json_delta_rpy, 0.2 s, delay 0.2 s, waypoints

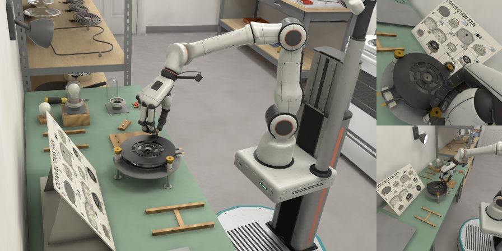R 551 -138 135, 0 3 -100, 94 35 1, 17, tips 21 48 176, 34 86 178, 9 86 178, -15 61 79, -31 60 72. Base. Camera 1146 1112 919, -44 -76 -48, -88 47 8

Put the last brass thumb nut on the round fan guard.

{"arm": {"position": {"x": -0.3, "y": -0.3, "z": -2.4}, "rotation": {"roll": 0.0, "pitch": 0.0, "yaw": -2.0}, "grip": 0.01, "thumb": {"thumb_x": 0.0, "thumb_y": 8.4, "thumb_z": -2.2}, "index": {"index_x": -1.1, "index_y": -3.5, "index_z": -1.1}, "middle": {"middle_x": -0.1, "middle_y": -4.6, "middle_z": -1.7}, "ring": {"ring_x": 0.4, "ring_y": -0.2, "ring_z": 0.4}, "little": {"little_x": 0.7, "little_y": -0.1, "little_z": 0.0}}, "base": {"forward": 0.2, "left": 0.1, "turn_left": 0.0}}
